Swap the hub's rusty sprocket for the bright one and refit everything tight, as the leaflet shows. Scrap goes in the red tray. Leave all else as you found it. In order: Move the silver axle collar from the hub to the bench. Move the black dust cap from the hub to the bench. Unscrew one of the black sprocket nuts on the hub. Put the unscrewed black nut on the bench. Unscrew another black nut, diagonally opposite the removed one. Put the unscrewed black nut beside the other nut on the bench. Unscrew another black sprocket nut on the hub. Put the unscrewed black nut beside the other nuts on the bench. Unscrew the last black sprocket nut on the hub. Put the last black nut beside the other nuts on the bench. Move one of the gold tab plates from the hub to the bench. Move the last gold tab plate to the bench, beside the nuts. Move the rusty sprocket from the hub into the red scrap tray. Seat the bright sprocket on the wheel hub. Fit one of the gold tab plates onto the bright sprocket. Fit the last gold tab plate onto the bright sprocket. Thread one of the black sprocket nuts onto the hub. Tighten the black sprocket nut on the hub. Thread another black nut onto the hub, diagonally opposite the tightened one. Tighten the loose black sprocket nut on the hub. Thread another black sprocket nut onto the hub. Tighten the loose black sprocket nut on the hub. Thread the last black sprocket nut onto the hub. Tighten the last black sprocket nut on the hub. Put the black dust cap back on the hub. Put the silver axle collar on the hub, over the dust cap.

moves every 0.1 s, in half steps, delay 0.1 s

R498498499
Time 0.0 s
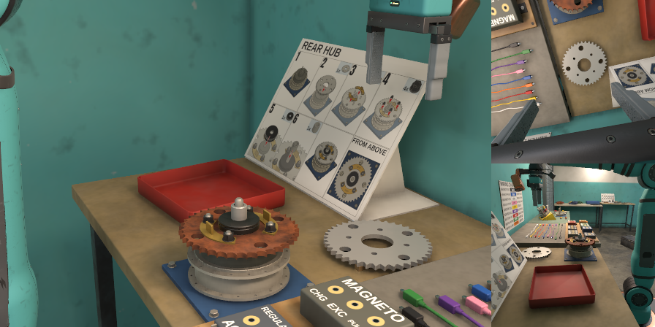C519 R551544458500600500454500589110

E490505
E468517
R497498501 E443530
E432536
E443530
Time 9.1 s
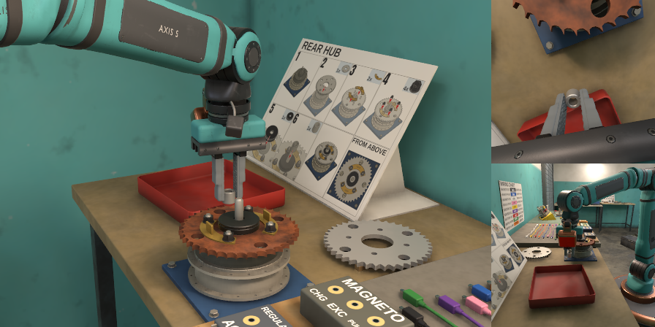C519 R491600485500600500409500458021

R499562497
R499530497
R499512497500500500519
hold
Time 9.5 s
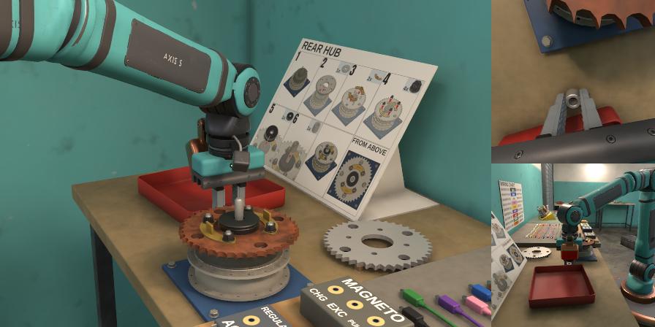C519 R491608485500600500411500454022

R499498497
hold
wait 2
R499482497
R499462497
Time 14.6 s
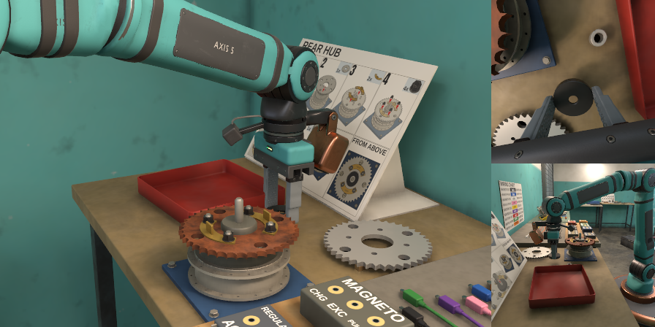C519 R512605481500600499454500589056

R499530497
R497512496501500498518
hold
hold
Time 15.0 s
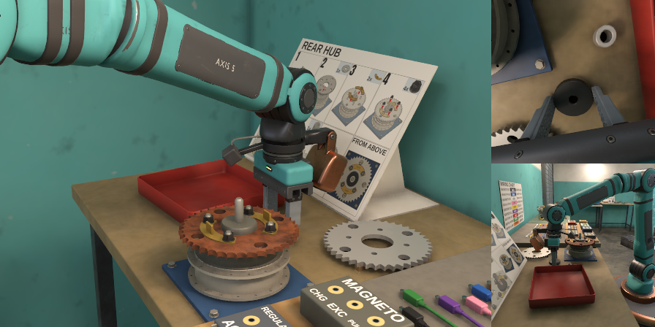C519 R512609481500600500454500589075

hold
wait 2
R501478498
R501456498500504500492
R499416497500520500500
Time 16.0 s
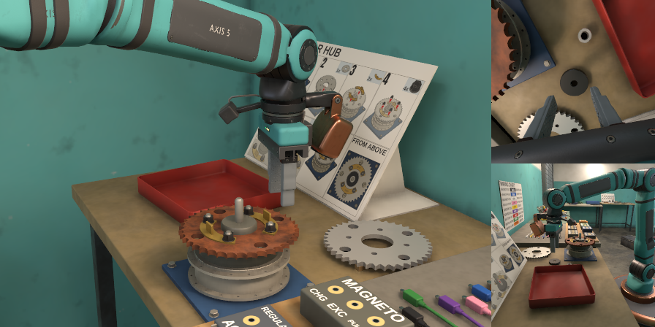C519 R512588480500600500490500600037

R473408447500640500489
R460434422500642500500
R450460400500642500491
R446490391500644500500
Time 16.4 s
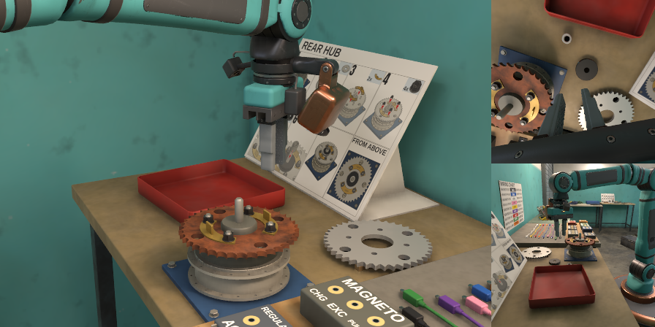C519 R506576469500600500566500575017

R448514397500640500500
R461542423500624500500
R474558452499602502500
R489558478499566502500
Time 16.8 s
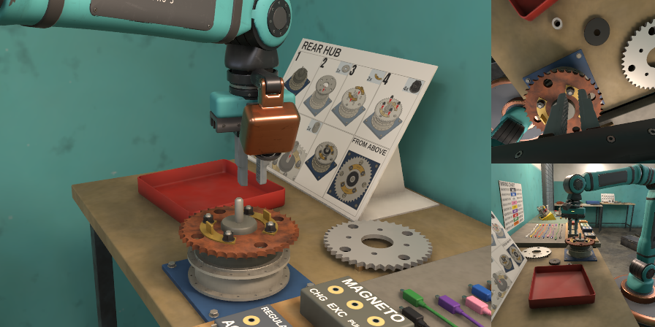C519 R499579456500600500598499518017

R495546491
R498526496
hold
hold
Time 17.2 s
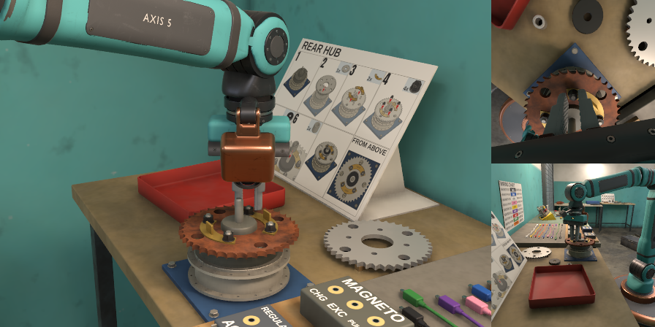C519 R498587454500600500600500497017

hold
hold
R500498498500454500483
R500498498500408500500
R498498498500370500500
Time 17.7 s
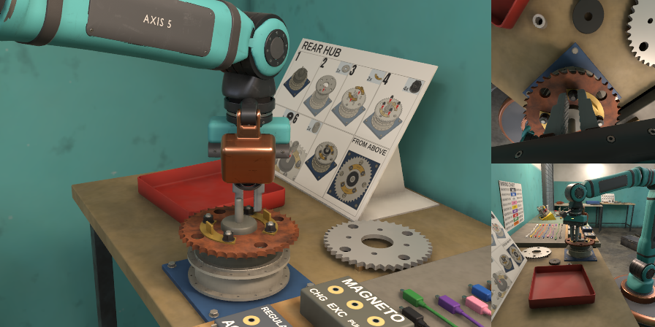C519 R499587454500600500600500501013

R498498498500358500500
R498498499501356498500
R498498499501354498500
R499498499500354500500
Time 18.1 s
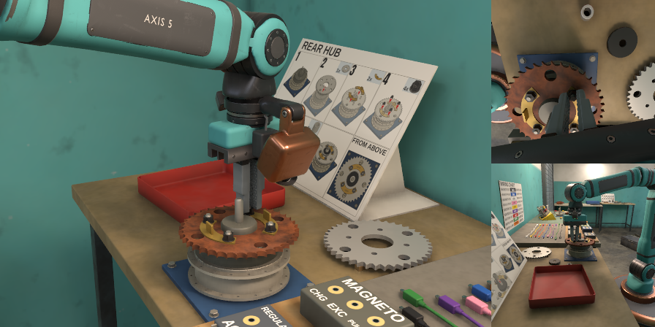C519 R499587454500600500563500578012

R498500497500354500500
R497500497500356500500
R498500498500356500500
R498500498500356502500
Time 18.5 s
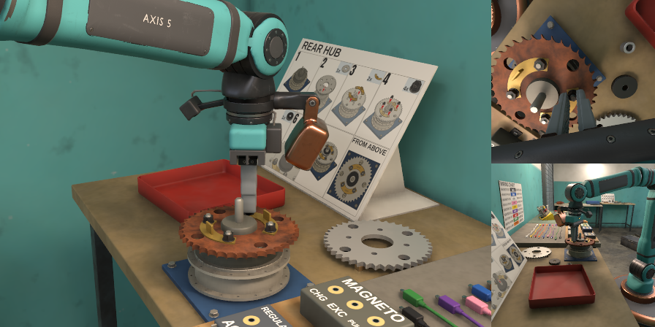C519 R499587454501600500485500599012

R497500497499356502500
R497500496501356503500
R497500498502356501500
R497500497501354502500
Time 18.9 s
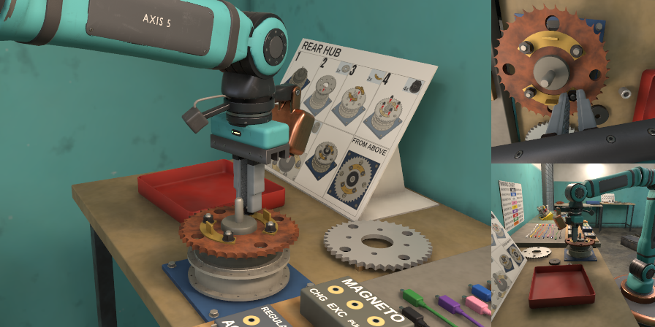C519 R499587454500600500423501564012

R498500496500354500500
R499500496500354500500
R498500496498356500500
R499502496498356502500
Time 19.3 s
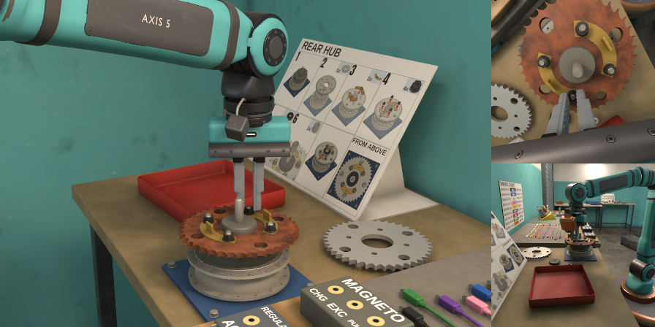C519 R499587454500600501401501485012

R499502497497356501500
R498502496499356502500
R499502496500356500500
R498502497500354500500
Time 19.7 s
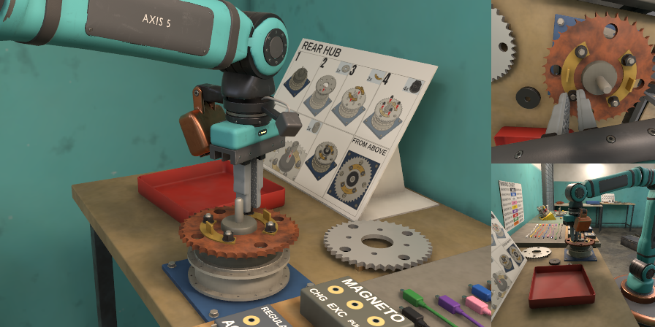C519 R498587454500600500453500412012

R499502496498354501500
R499502496498354500500
R500502498498364500500
R499502498500402500500
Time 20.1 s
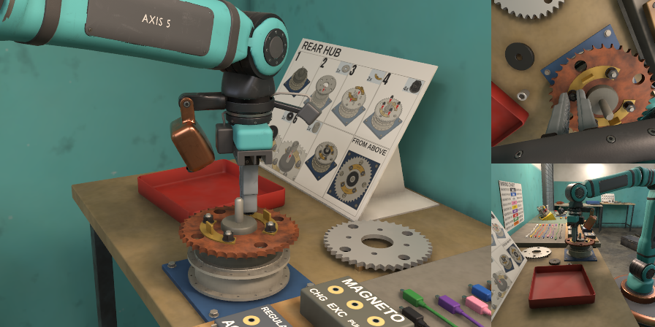C519 R498587454500600500534500406012

hold
R499502497500482500500
hold
hold
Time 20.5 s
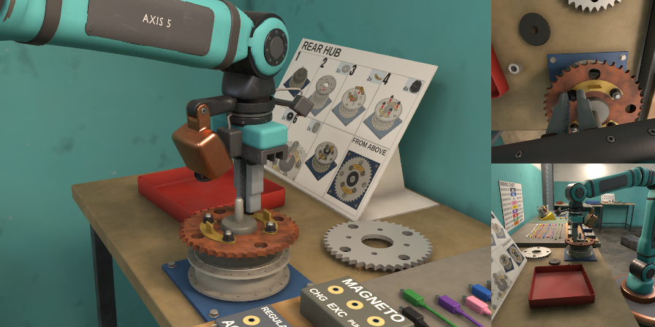C519 R499587454500600500563500422012

hold
R498498499500500500500
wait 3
R500498497500544500510
R500500497500586500506
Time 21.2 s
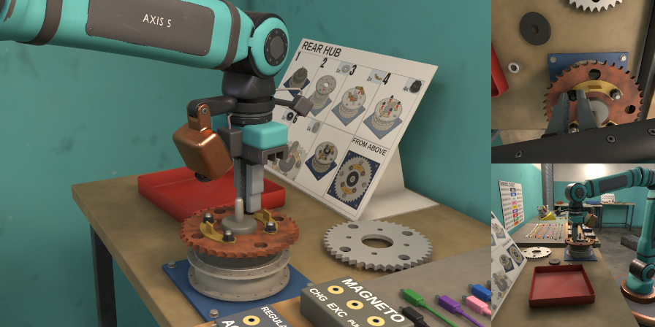C519 R498587454500600500563500422013

R500500497500622500500
R499500497500636500500
R499498497500640500500
R498498498500644500500
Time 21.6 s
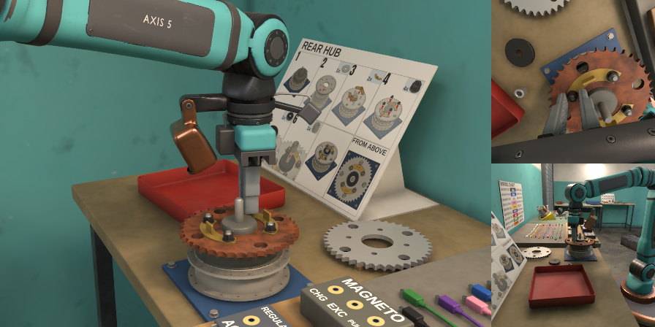C519 R499587454500600500501500400018

R498498498500644500500
R498498499500644500500
R499498498500644500500
R499498498500644500500
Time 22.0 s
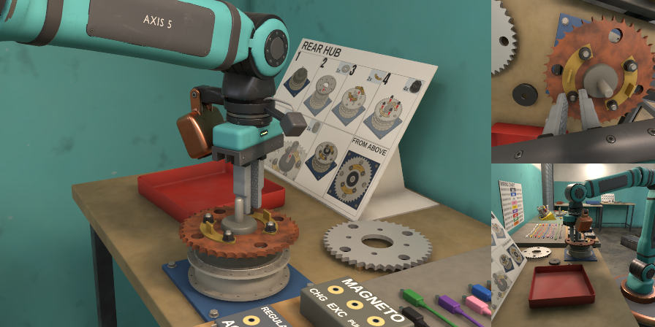C519 R499587454500600500427499431018

R498498499501644498500
R498498499501644498500
R499498498500644498500
R500498498500644500500
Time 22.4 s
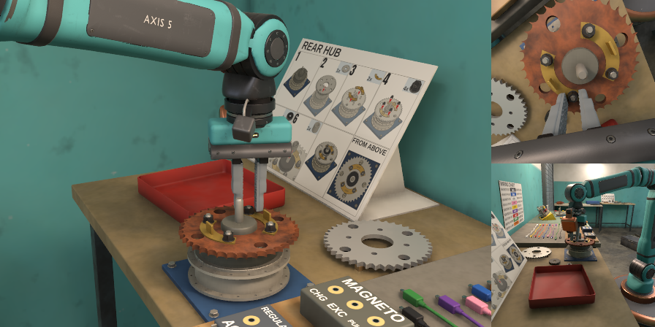C519 R498587454500600500400500507018

R500496498500644500500
R499496498500644500500
R499496498500644500500
R499498499499644499500
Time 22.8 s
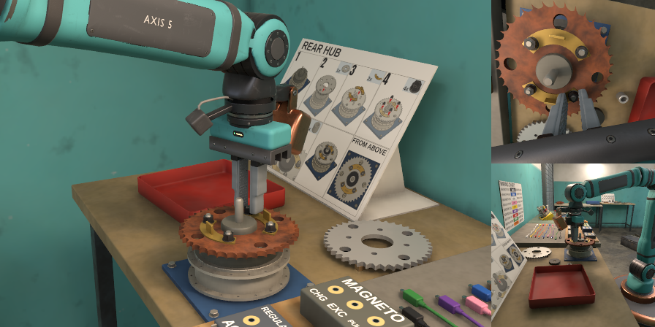C519 R499587454499600500438500579018

R498498499499644497500
R498498499501644498500
R498498498500644500500
R498498498500644500500
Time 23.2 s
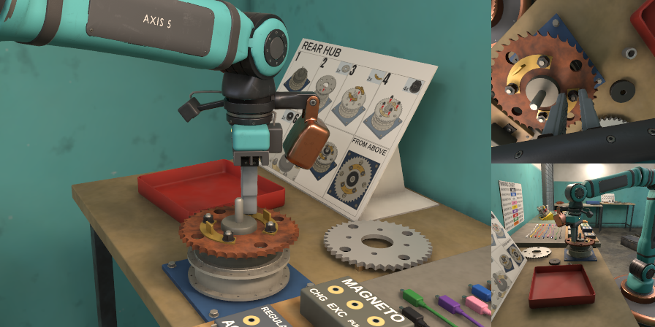C519 R499587454500600500516500599018

R499498498500644500500
R499498498500644500500
R499500498500644500500
R498500499500616500500
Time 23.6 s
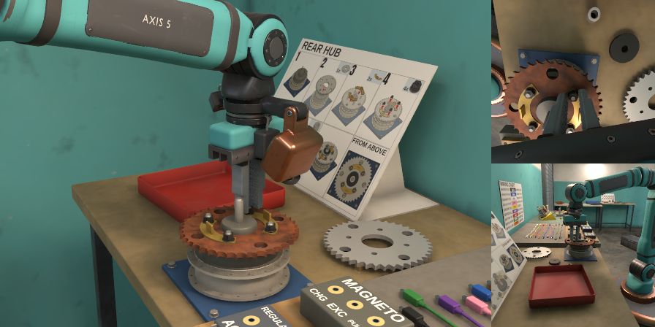C519 R499587454500600500584500554018

R499500497500572500500
hold
hold
hold
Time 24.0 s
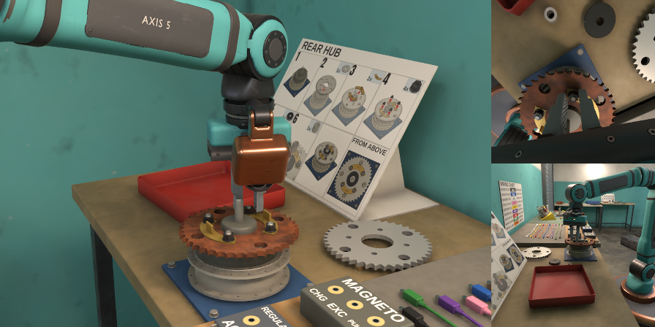C519 R499587454500600500599500516018

hold
R498498500500454500482
R498498500500408500500
R498498500500370500500
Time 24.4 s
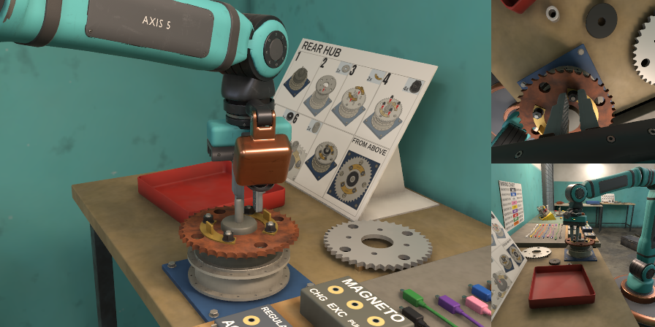C519 R499587454500600500594500535013

R499498497500358500500
R498498499500354500500
R497498497500354500500
R498498497500354500500
